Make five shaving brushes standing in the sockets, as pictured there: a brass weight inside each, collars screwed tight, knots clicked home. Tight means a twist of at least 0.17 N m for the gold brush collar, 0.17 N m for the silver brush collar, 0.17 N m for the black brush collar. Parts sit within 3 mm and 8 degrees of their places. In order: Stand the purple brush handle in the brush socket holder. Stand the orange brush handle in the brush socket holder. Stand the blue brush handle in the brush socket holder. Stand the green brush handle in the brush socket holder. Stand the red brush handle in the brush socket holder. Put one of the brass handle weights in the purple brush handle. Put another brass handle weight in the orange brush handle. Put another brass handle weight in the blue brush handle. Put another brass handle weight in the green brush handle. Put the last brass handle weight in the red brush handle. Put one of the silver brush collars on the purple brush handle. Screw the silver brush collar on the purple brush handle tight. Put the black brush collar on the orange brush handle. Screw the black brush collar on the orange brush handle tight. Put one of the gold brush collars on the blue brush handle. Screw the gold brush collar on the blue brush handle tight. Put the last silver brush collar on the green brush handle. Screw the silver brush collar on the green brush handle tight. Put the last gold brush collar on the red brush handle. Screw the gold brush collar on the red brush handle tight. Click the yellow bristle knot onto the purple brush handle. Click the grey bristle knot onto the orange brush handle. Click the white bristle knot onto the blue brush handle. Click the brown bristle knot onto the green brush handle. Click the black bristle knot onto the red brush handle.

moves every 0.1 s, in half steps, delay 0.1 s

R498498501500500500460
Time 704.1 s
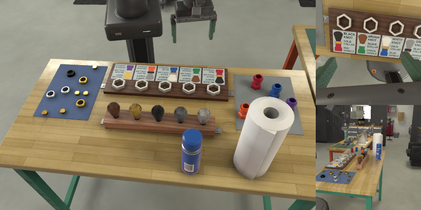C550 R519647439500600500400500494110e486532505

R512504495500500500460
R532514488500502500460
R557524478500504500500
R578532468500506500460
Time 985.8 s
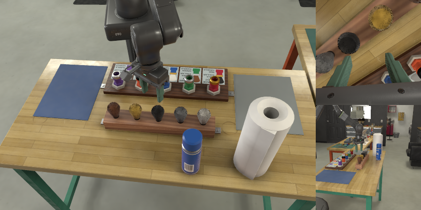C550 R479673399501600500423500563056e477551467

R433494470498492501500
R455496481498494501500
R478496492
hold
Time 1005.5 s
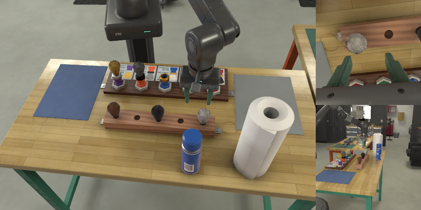C550 R523672389499600500401499516056e500564464

R517500483
hold
hold
hold
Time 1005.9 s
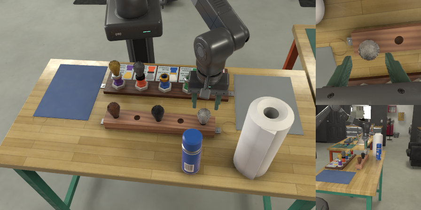C550 R525672387500600500401500516056e501566463

hold
hold
hold
R496498501
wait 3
R498518501
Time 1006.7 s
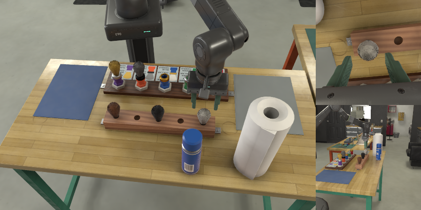C550 R525672387500600500401500516056e501566463

R500538503
R500550503
R498548501
R497538503
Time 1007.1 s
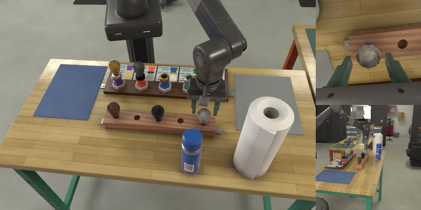C550 R525682387500600500401500516056e502571460

R497522503500500500478
R498510501
R498504501
hold
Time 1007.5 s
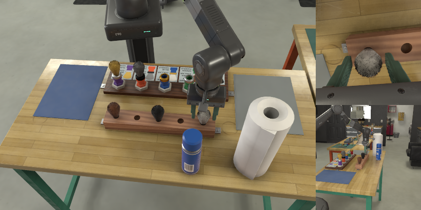C550 R525686387500600500401500516046e503573459

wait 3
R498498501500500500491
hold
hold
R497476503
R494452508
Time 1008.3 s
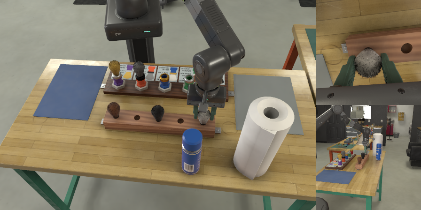C550 R525684387500600500401500516041e503572459

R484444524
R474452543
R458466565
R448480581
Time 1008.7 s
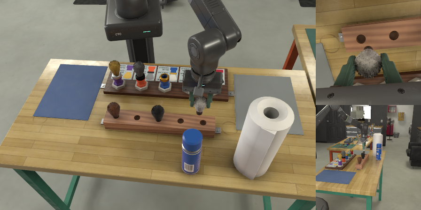C550 R519674395500600500401500516041e498560467

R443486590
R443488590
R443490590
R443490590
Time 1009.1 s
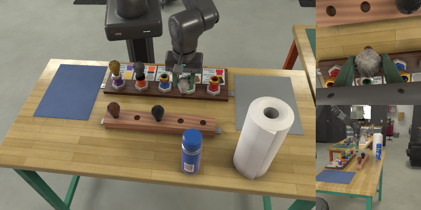C550 R508672412500600500401500516043e493550475

R444490589
R448492584
R458496567
R469498547
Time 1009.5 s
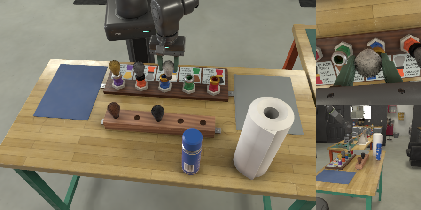C550 R496670431500600500401500516041e486540486

R484498524
hold
R498500501
hold
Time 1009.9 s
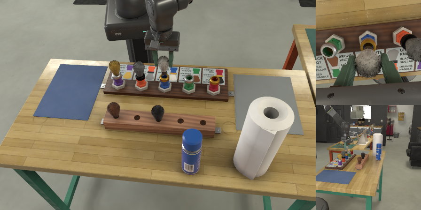C550 R493670435500600500401500516041e484537490

hold
hold
R500514503
R500528503
R498532501
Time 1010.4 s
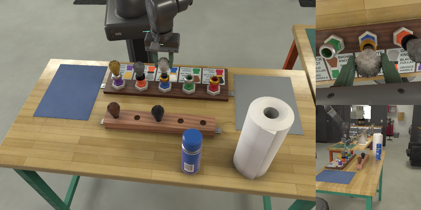C550 R494674435500600500401500516041e485539487

R498528501
R498524501499500498500
R500520503
R500522503
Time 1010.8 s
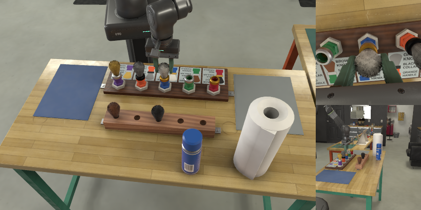C550 R493678435500600500401500516041e486541484

R500528503
hold
hold
R498518501
R500508503
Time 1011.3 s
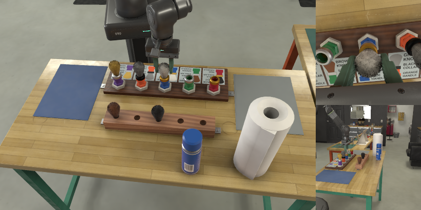C550 R493678435500600499401500516041e487541484

R500496503
R500486503
R500486503
hold
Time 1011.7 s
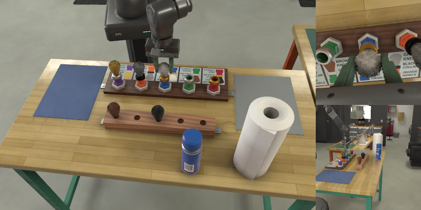C550 R493677435500600500401500516041e486540486

hold
R498502501
R498506501
R500506503
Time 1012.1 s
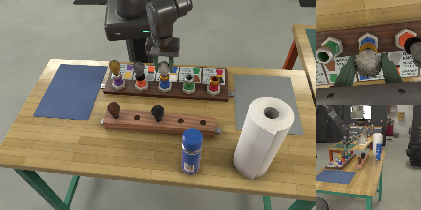C550 R493677435500600500401500516041e486541485

R500504503500500500515
hold
hold
hold
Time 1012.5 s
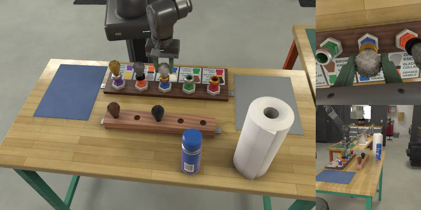C550 R494678435500600500401500516056e486541485

R498496501
R498478501
R497458500
R492444496
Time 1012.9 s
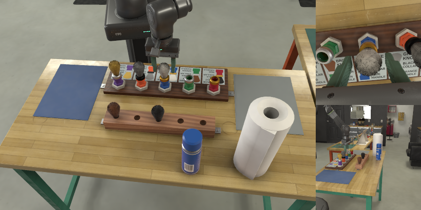C550 R493675435500600500401500516056e485539488

R482442489
R467460473
R448484457
R434502446
